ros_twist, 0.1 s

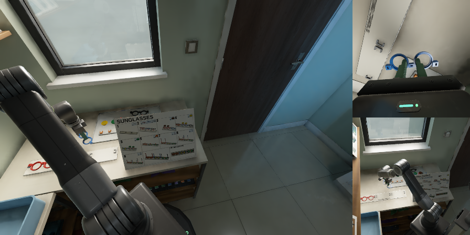R 666 -48 73, 0 0 -100, 100 0 0, 24. Base. Head -46 45. Camera -111 -59 777, 49 -51 -71, -72 -69 0

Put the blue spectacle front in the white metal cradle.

twist: {linear: {x: -0.092, y: 0.178, z: -0.008}, angular: {x: 0.03, y: 0.03, z: 1.75}}
gripper: {position: 0.000}
cmd_vel: {linear: {x: 0.000, y: 0.000}, angular: {z: 0.00}}
head: {pan: 0.00, tilt: 0.00}
